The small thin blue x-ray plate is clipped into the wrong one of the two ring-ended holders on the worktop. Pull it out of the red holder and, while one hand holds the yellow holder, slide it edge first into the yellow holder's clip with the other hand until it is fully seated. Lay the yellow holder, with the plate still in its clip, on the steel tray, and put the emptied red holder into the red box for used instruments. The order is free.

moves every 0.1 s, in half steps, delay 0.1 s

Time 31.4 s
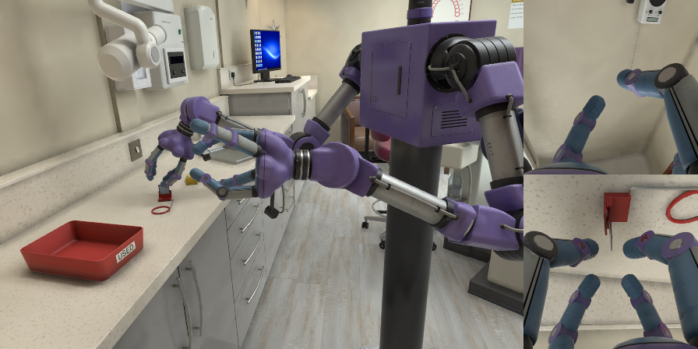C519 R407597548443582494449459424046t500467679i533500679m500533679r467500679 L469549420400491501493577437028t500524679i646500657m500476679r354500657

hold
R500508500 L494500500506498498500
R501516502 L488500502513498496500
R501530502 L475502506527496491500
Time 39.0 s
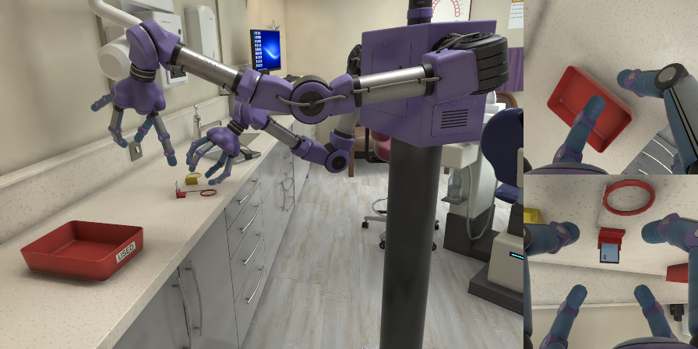C519 R442597560432571481472451418098t500441679i559500679m500558679r442500679 L411551491461589525549497587028t500524679i646500657m500476679r354500657

R504500501500504500500
hold
hold
hold
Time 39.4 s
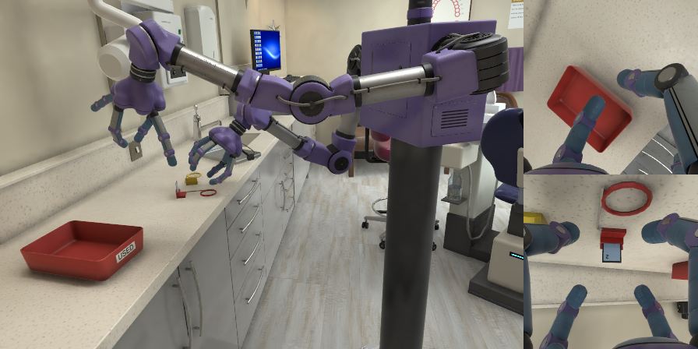C519 R443597560431571482469450419098t500441679i559500679m500558679r442500679 L411551490461589525549497587028t500524679i646500657m500476679r354500657

R496504495500504500500
R494506489500510500500
R494512481500516500500
R494518477500520500500
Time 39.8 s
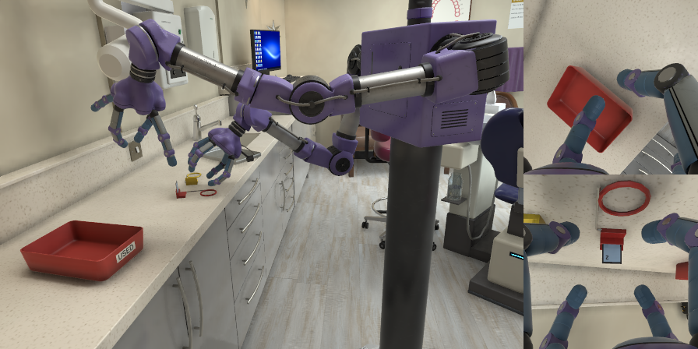C519 R442598559431571486465450421098t500441679i559500679m500558679r442500679 L411551490461589525549497587028t500524679i646500657m500476679r354500657

R497528478500518500500
R497536486
R501536496502504499500
R500530500
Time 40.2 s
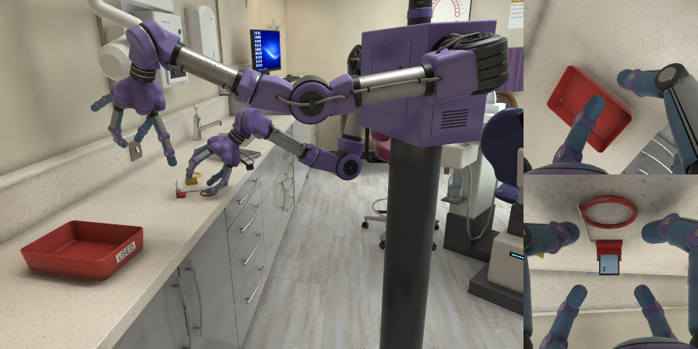C519 R441604555430571492458450425098t500441679i559500679m500558679r442500679 L411551490461589525549497587028t500524679i646500657m500476679r354500657

R500520500
R500512500
hold
R499508498498500501500t500498501
hold
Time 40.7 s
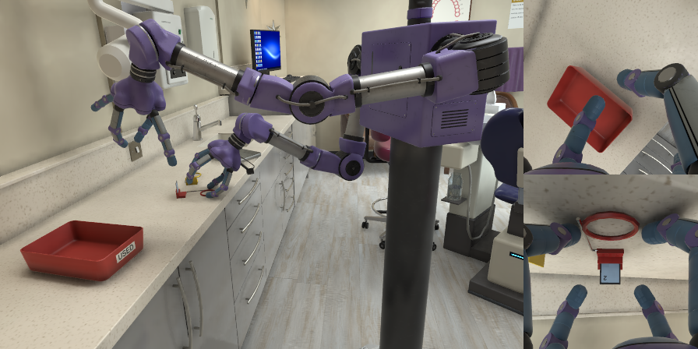C519 R441607555430571493457451424096t500443678i558500679m500558679r442500679 L411551490461589525549497587028t500524679i646500657m500476679r354500657

Rt500501501i496499500m500496500r504500500
R499508498t500506499i489499498m500489498r510500498
Rt500510498i483499496m500483496r517500496
Rt500505499i491500498m500491498r510500498
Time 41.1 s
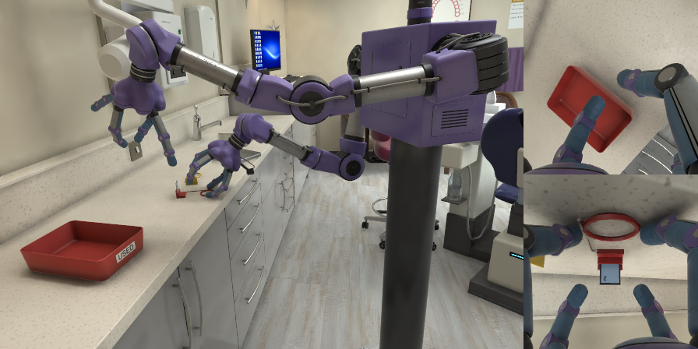C519 R441608555430571493457451424089t500446678i555500679m500555678r445500678 L411551490461589525549497587028t500524679i646500657m500476679r354500657

R500504500t500505499i492499498m500494499r506500499
R500506500t500505499i491498498m500495499r505500499
R500506500t500506499i488498497m500493499r507500499
R500506500t500506499
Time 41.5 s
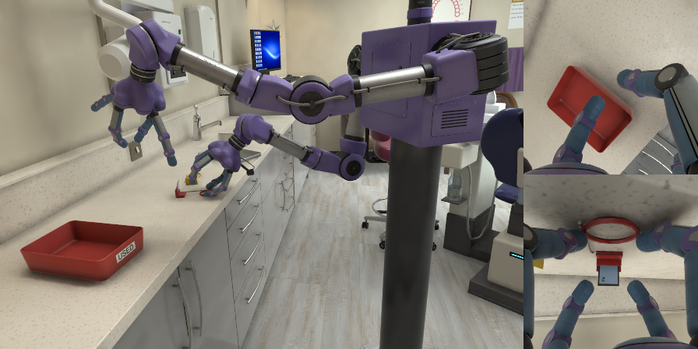C519 R441608555430571493457450425072t500452677i548503677m500543676r457500676 L411551490461589525549497587028t500524679i646500657m500476679r354500657

R500506500
hold
hold
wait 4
R499500498
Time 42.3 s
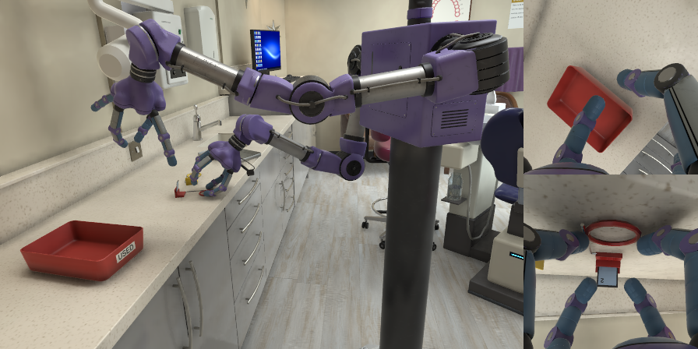C519 R441608555430571493457450424064t500454677i547506677m500538675r462500675 L411551490461589525549497587028t500524679i646500657m500476679r354500657

R499496498
R496486499
R492472501
R487460498
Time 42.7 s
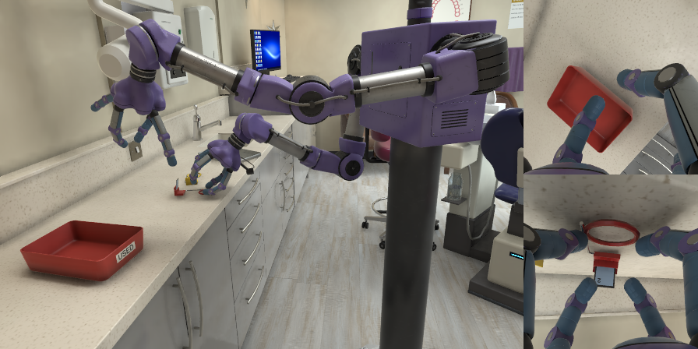C519 R441606555430571493457450425066t500452678i544506677m500538675r462500675 L411551490461589525549497587028t500524679i646500657m500476679r354500657

R485456499
R485462499
R489474499
hold
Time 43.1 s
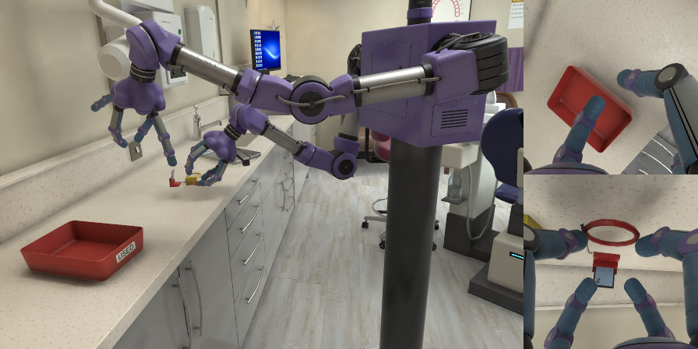C519 R438598555430571493457450425066t500452678i544506677m500538675r462500675 L411551490461589525549497587028t500524679i646500657m500476679r354500657

hold
R500500500
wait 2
R495494491502494499500
R489488480504484501500
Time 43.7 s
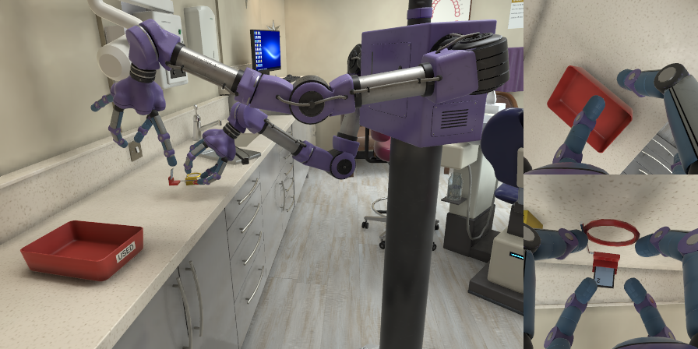C519 R438597555430571493458450424066t500452678i544506677m500538675r462500675 L411551490461589525549497587028t500524679i646500657m500476679r354500657

R481478462506470500500
R474468447511456501500
R467458433513442502500 L500500500
R465452425513434502500
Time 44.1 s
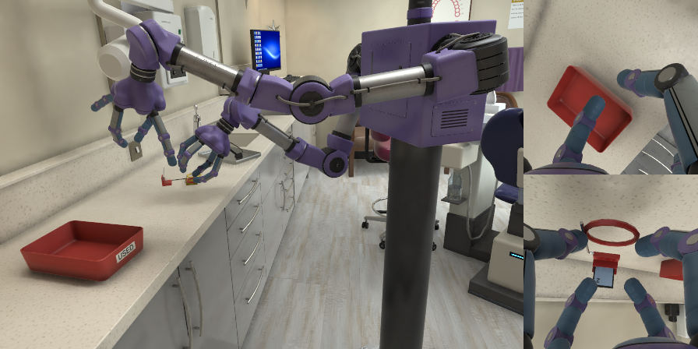C519 R433592545433571480479455413066t500452678i544506676m500538675r462500675 L411551490461589525549497587028t500524679i646500657m500476679r354500657

R466450423514432504500
R467450425513432506500
R470450428510436505500
R472448434508442506500
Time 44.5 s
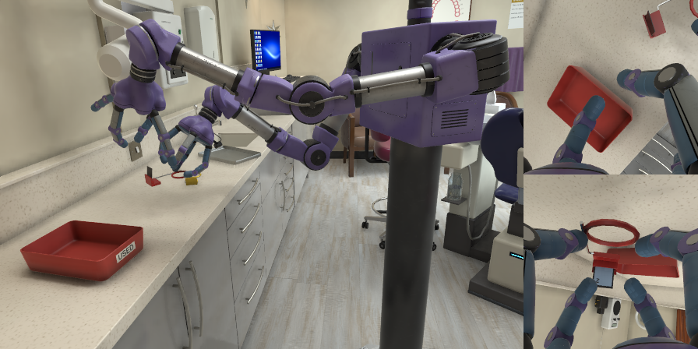C519 R426582528446573457525465410066t500452678i544506676m500538675r462500675 L411551490461589525549497587028t500524679i646500657m500476679r354500657

R478446440504456505500
R481448449501472504500
R487454460501486502500
R489462468
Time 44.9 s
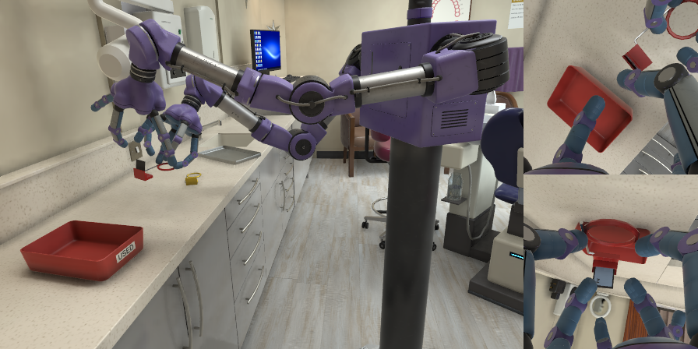C519 R422571516458573446550469419066t500452678i544506676m500538675r462500675 L411551490461589525549497587028t500524679i646500657m500476679r354500657

R493472479
R496484489
R498492494
hold
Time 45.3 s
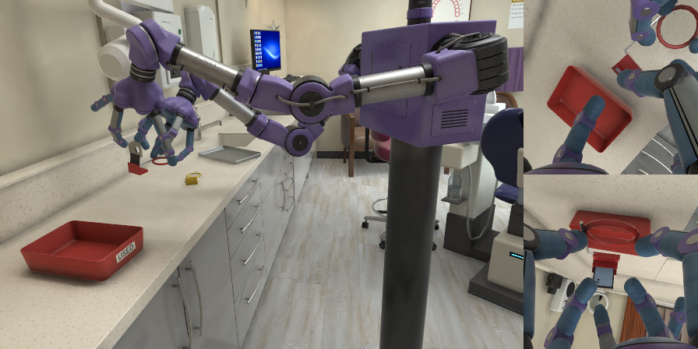C519 R421566512458573446551469420066t500452678i544506676m500538675r462500675 L411551490461589525549497587028t500524679i646500657m500476679r354500657

hold
hold
L500508500
L499518503
L497530503499498498500
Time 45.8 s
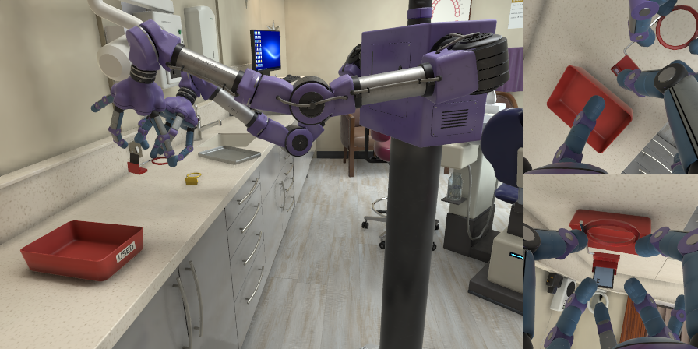C519 R421566511458573446551469420066t500452678i544506676m500538675r462500675 L411552490461589525549497587028t500524679i646500657m500476679r354500657

L496538506
L496540506
L497536503
L499524503
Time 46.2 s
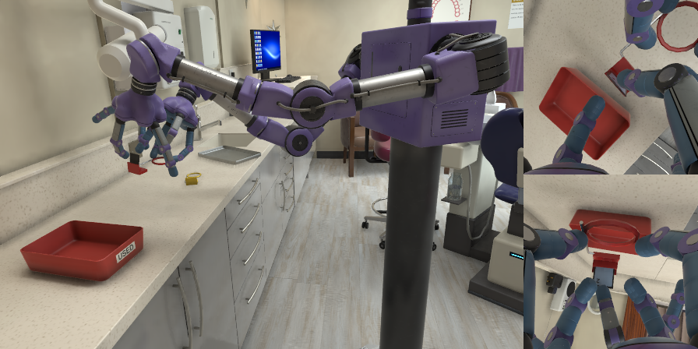C519 R421566512458573446551469420066t500452678i544506676m500538675r462500675 L410560491462589524549497587028t500524679i646500657m500476679r354500657

L498514501
L498506501
L500502500
hold
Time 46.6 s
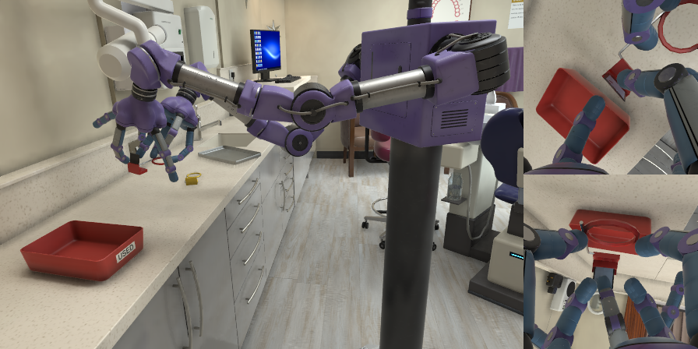C519 R421566512458573446551469420066t500452678i544506676m500538675r462500675 L409562492462589524549497587028t500524679i646500657m500476679r354500657

Lt500494500m500505500
hold
Lt500494500m500505500
Lt500494499m500506499
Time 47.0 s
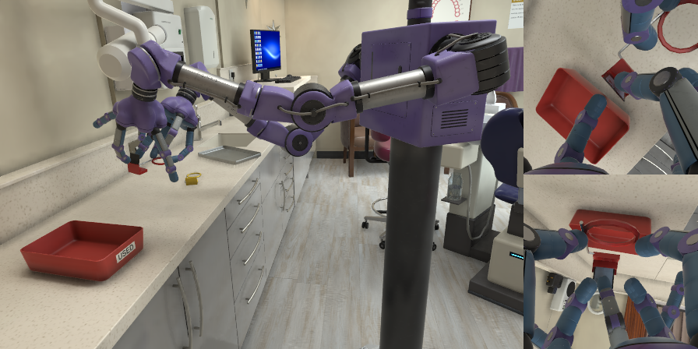C519 R421566512458573446551469420066t500452678i544506676m500538675r462500675 L410562492462589524549497587019t500519679i646500657m500480679r354500657

Lt500494500m500506500
Lt500494500m500505500
Lt500495500m500505500
Lt500494500m500506500
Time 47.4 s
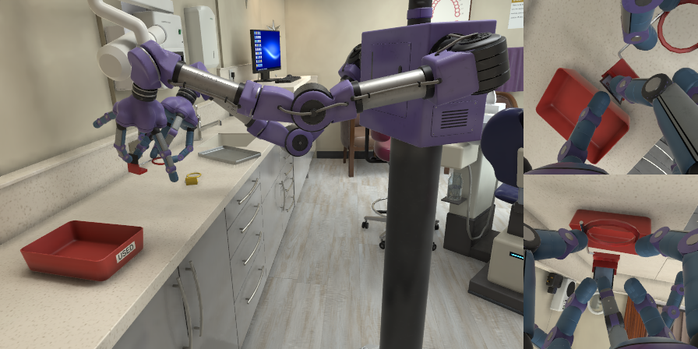C519 R421566512458573446551469420066t500452678i544506676m500538675r462500675 L410562492462589524549497587006t500512679i646500657m500486679r354500657

Lt500495500m500506500
Lm500506499
Lt500497498i499500501m500505497r501500501
Lt500493495i496500504m500510493r504500504
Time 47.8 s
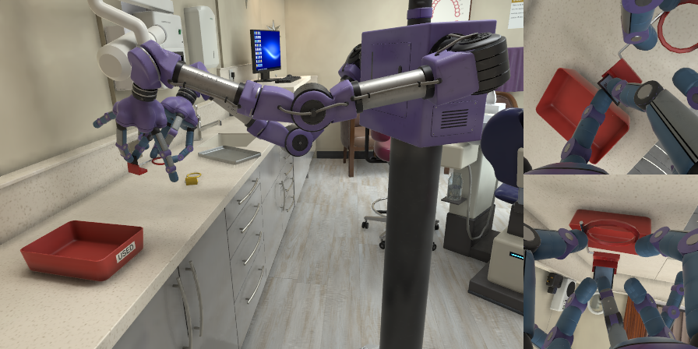C519 R421566512458573446551469420066t500452678i544506676m500538675r462500675 L410562492462589524549497587000t500508680i646500657m500490680r354500657

Lt500490493i493500506m500514491r507500506
L500498500i492500506m500513492r508500506
L500494500i492500506r508500506
L501488497i492500506r508500506
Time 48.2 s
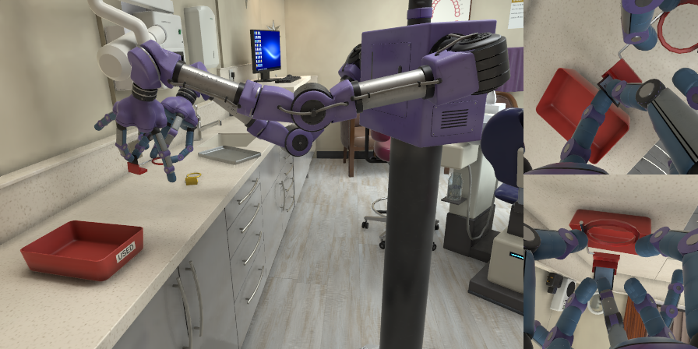C519 R421566512458573446551469420066t500452678i544506676m500538675r462500675 L410562492462589524549497587000t500506678i638500664m500491679r362500664

L501486497i492500505r508500505
L501482497i492500505r508500505
L502478499i492500505r508500505
L503474497i492500505r508500505
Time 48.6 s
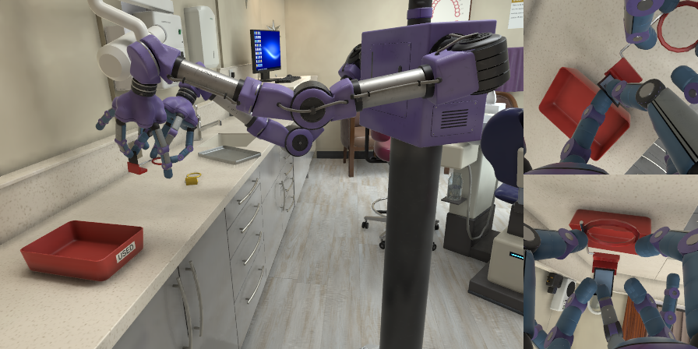C519 R421566512458573446551469420066t500452678i544506676m500538675r462500675 L410559491462589524549497587000t500506678i629500670m500491679r371500670

L501476497i491500505r509500505
L502482499i491500504r509500504
L502490499t500491495i493500503r507500503
hold
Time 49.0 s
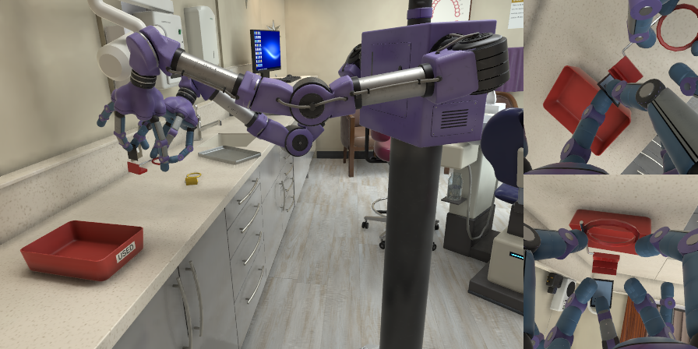C519 R421566512458573446551469420066t500452678i544506676m500538675r462500675 L410554491462589524549497587000t500506678i619500675m500491679r381500675

hold
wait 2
R501506504
R504516511
R506532519
